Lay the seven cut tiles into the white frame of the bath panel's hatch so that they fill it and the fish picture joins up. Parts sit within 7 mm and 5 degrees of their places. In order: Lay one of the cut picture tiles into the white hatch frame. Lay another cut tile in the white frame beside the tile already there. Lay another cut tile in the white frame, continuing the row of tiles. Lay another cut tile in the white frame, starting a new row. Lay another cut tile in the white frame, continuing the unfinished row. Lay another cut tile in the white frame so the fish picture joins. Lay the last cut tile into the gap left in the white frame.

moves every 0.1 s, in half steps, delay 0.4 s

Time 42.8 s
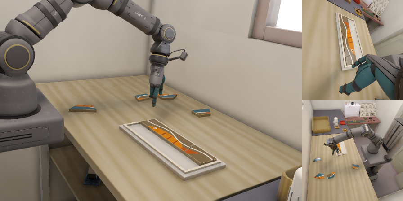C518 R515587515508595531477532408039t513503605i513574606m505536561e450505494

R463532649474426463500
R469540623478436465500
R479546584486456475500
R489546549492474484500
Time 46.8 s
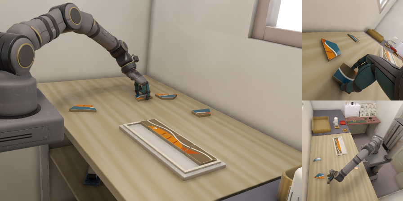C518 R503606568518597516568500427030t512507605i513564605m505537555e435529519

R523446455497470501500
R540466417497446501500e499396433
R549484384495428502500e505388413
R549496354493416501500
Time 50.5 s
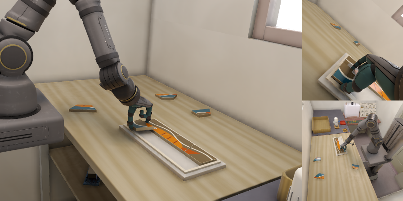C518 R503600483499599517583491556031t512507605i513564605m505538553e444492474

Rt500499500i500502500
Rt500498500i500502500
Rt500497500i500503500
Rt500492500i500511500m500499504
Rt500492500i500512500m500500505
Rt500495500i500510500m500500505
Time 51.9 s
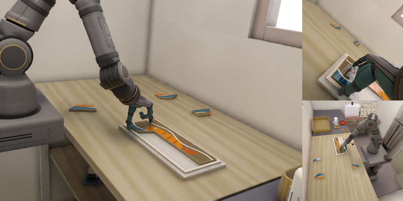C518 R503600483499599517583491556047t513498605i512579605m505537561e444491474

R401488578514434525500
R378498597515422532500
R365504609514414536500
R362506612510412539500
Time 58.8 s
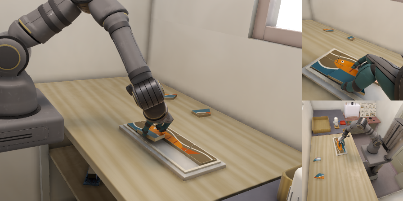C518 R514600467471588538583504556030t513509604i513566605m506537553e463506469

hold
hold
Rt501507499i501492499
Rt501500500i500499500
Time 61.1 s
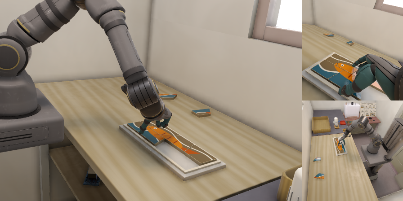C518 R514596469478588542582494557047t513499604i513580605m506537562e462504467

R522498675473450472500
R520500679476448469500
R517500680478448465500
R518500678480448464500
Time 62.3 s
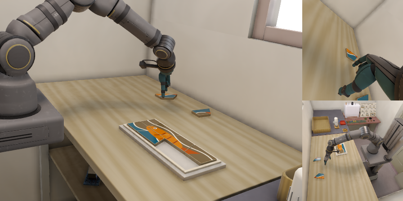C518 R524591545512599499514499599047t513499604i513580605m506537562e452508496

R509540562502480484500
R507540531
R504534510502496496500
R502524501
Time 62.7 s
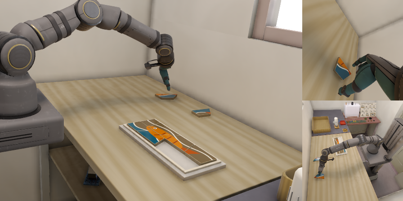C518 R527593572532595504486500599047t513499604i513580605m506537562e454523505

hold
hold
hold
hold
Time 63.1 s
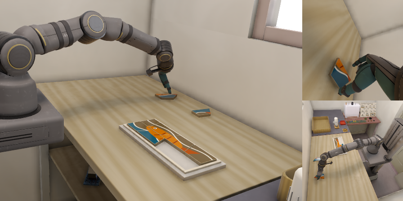C518 R528599578537593507479501598047t513499604i513580605m506537562e457533507

R503516499t500503500i500497500
R503528499t500505500i500495500
R501536498t500505500
R500532500t500505500i500495500
R500522500t500505500i500495500
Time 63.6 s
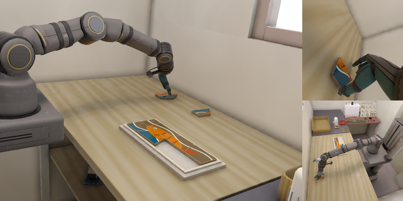C518 R529600577537593508479500598047t513499604i513580605m506537562e457534507

Ri500495500
Rt500504500i500495500
Rt500503500i500495500
Rt500504500i500495500
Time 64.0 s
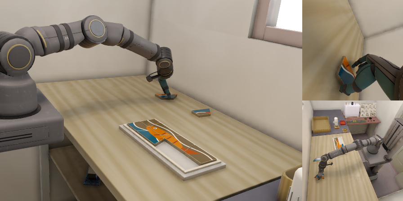C518 R529605577537593508479500598038t513504604i513574605m506537562e458536507

Rt500499500i499500500
Rt500505500i500495500
Rt501510499i501490499m500500497
Rt501515499i502486498
Ri501487498
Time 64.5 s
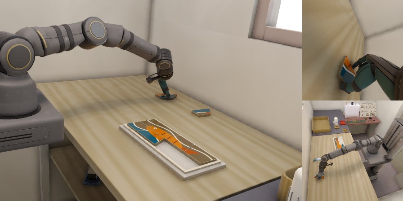C518 R529606577537593508479500598032t513508604i513569605m506537562e458537507

Rt500515499i501485498m500500497
hold
R501494498t500515498m500500497
R501480498t501515498
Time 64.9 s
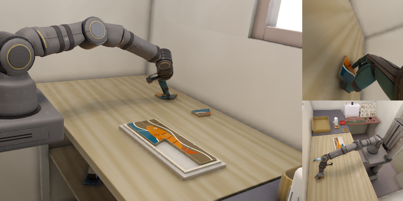C518 R529606577537593508479500598030t513510604i513567605m506537559e458537507

R499458497
R500440496500502500500m500500498
R500432485500506500500
R499438465500510500500
R499456435503518499500m500501498
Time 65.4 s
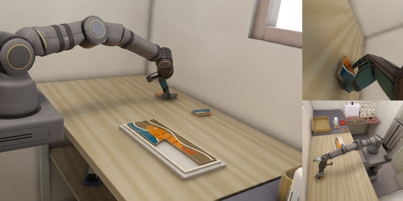C518 R529604577537593508479500598029t513510605i513567605m506537556e458537507

R498476400503526499500
R495492370501534498500
R495500349499540497500
R492504339499544497500
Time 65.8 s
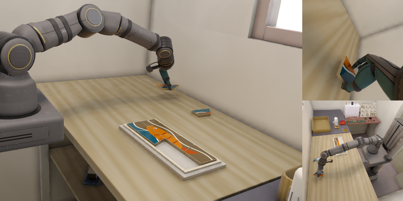C518 R529594575537593507482500598029t513510605i513567605m506537554e456528506

R494504335499546497500
R494504334499546497500
R495504332499546497500
R495504332499546497500
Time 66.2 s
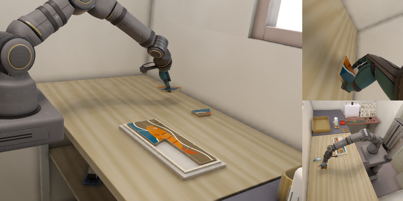C518 R528591553539592500503499600030t513510605i513567605m506538553e450511500

R495504332499546497500
R496504334499546497500
R496504334497546497500
R496504334497546497500
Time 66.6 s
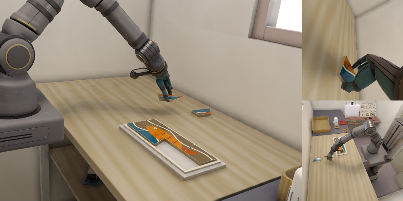C518 R527591525540591490529498596030t513510605i513567605m506538553e446499489

R495504336497546497500
R497504337499546497500
R497504339497544497500
R499508348497542497500
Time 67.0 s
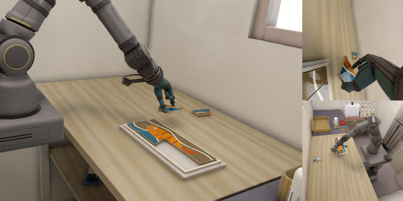C518 R526591496537590479553498585030t513510605i513567605m506538553e442493481

R497516369497536497500
R499524402499528497500e527516507
R500528437498518499500e528520516
R500526468
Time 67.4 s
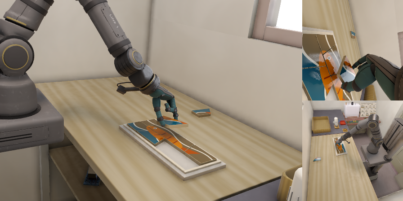C518 R525591468532589469573497568030t513510605i513567605m506538553e442491476

R501522487
R500516496
hold
hold
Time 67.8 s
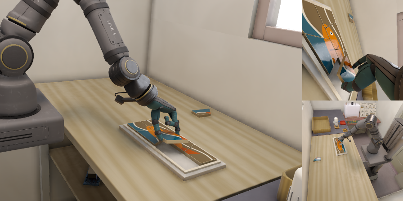C518 R524595452528589464583496556030t513510605i513567605m506538553e446493476

hold
R499512502510500502500
R499520502516498502500
R499522502516498502500
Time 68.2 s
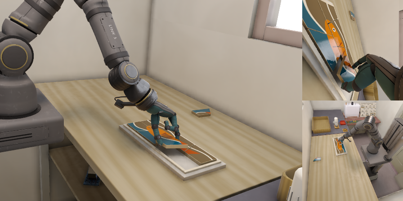C518 R524597451528589463583497555030t513510605i513567605m506538553e448495478

R500518500
R499510502
R499506502
R499504502501500498500
R497504501503500497500
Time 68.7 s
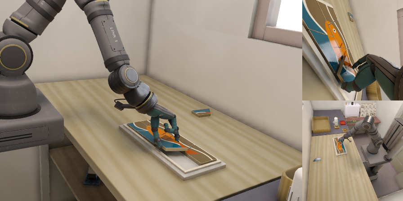C518 R524599451527591469583494556030t513510605i513567605m506538553e451496476

hold
hold
hold
Rt501511499i501489499
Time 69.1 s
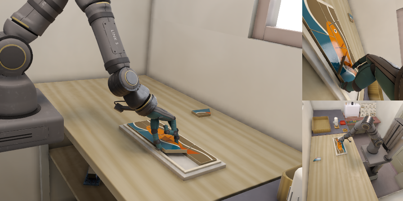C518 R524600452527592471583493556030t513510605i513567605m506538553e452497476

Rt500504500i500496500
Rt500499500i500501500
Rt500498500i500501500
Rt500498500i500502500
Rt500498500i500502500
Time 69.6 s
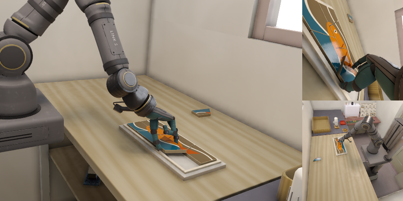C518 R524601452528592472583491556030t513510605i513567606m506538553e452497476

Rt500495500i500506500m500500501
Rt500490500i500510500m500499504
Rt500492500m500500505
Rm500500505
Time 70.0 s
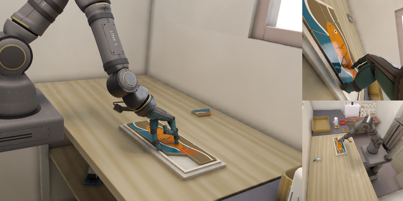C518 R524601452528592472583491556033t513508605i513569606m506538553e452497476

Rm500500505
R500494500m500499504
R501482503m500499504
R504468506502504501500
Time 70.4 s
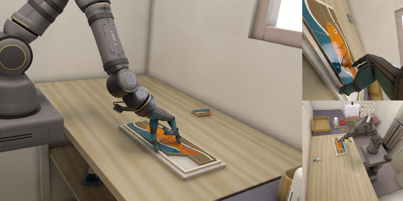C518 R524601452528592472583491556046t513500605i513579606m506537557e452497476

R508458516503508503500
R520458536510520506500
R531466562519532512500
R545478590528550516500
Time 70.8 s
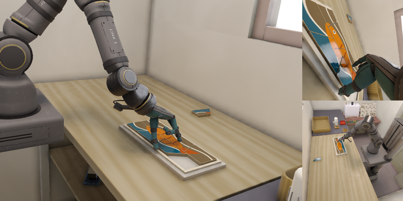C518 R524599452528592472583491556046t513499605i513579606m506537562e451496476

R555490609536562517500
R562496624542572515500
R565500632547576511500
R563500636552578506500
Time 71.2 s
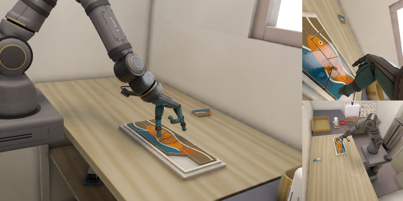C518 R527592459521595476589492544046t513499605i513579606m506537563e445492473

R563502638552578500500e532544559
R561502637551578493500
R559504636548580487500
R556504637547580480500
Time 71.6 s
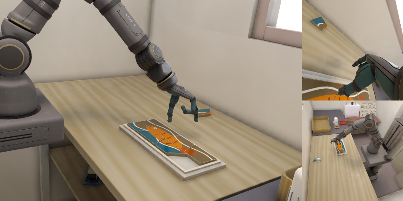C518 R537591480506600494600494502046t513499605i513579606m506537563e448494474

R556504637547580476500
R553506636540576471500
R549508628536572469500
R540518609527560472500
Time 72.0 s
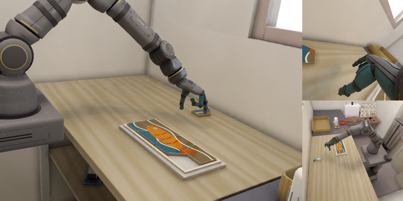C518 R548591504513597519590497456046t513499605i513579606m506537563e453502485

R529528583521546476500
R517536552513528484500
R509540530506516490500
R505534513
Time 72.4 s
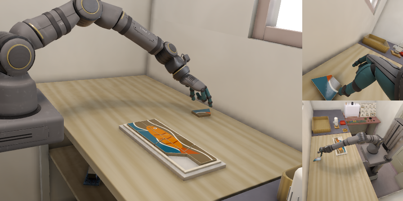C518 R557592523536589529565499424046t513499605i513579606m506537563e455519502

R503528503
hold
R501508498
hold
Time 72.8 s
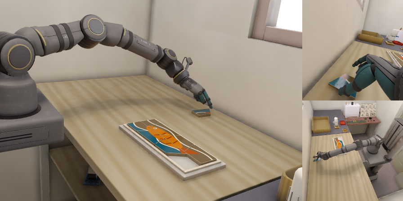C518 R561597535552581527546500411046t513499605i513579606m506537563e458536507

hold
hold
R500516500t500502500i500499500
R499530502502498501500t500504500i500497500
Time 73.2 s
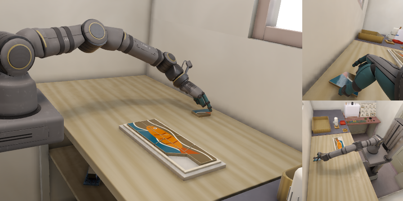C518 R561600535552581527546500411046t513499605i513579606m506537563e458540507

R499538502
R499534502t500503500i500497500
R498522499t500503500i500497500
Rt500503500i500497500
R500504500t500503500i500497500
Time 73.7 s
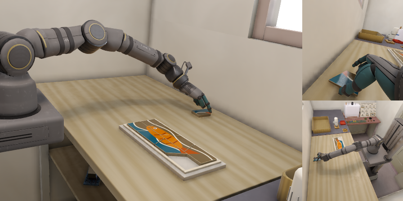C518 R561601535552581527546500411045t513500605i513579606m506537563e459541507

Rt500503500i500497500
Rt500503500i500497500
Ri500497500
Rt500503500i500497500
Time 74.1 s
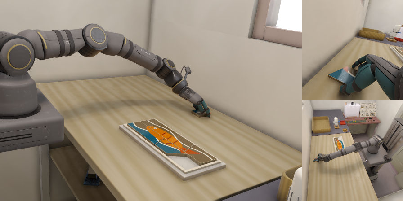C518 R561606535552581528547500412039t513504605i513575606m506537563e459543507

Rt500503500i500496500
Rt500503500
Rt500503500i500496500
Rt500501500i500498500
Rt500507499i500493499m500500498
Rt501512499i501488499m500500497
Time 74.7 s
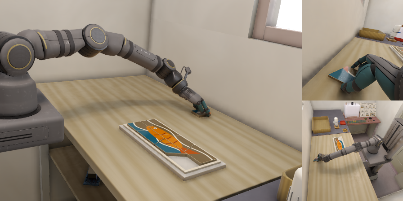C518 R561606536552581528547500412032t513508605i513569606m506537563e459543507

Rt501513498i501487498
Rt500515498i501485498m500500497
Rm500500497
hold
Rt501515498m500500497
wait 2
R501488498m500500498
R501470498
R501448498
R499434493502498501500m500501498
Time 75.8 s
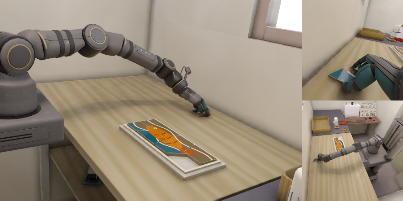C518 R561606536552581528547500412029t513510604i513567605m506537556e459543507

R497432481504492502500
R495442465509486506500
R490462440513474512500
R485478416518464518500
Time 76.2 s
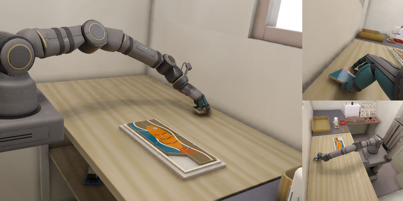C518 R561600535552581528547501412029t513510604i513567605m506537554e458540507

R478488394521454524500
R476492384522448526500
R476492384518446525500
R477490387514444523500
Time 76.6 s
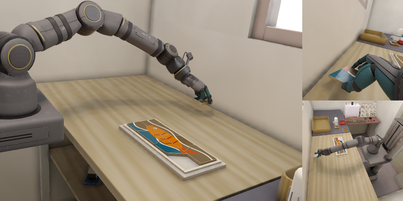C518 R560591529545581537555507417029t513510604i513567605m506538553e456526505

R478488390510444519500
R478488383508442518500
R477490376505438515500e509528314
R475492365502434512500
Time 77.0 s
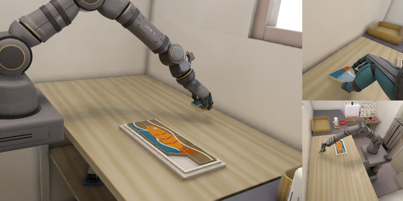C518 R555590511520580556574525438029t513510604i512567605m506538553e460508484

R472496357498428504500
R470500352498426495500
R466506350497424486500
R465510348498426478500
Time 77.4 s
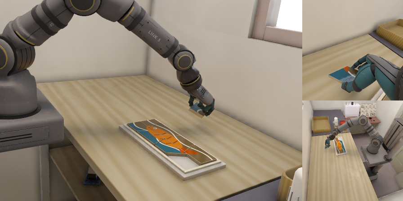C518 R550589492492579560588535466029t513510604i512567605m506538553e464506453

R462514350501426470500
R460518354505428465500
R464526371507436466500
R468532392508448471500
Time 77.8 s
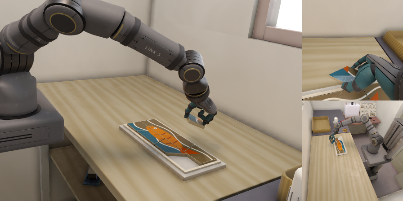C518 R544588471472581552595532500029t513510604i512567605m506538553e461515429

R480536427506464479500
R488534456505478487500
R495530481
R499522493
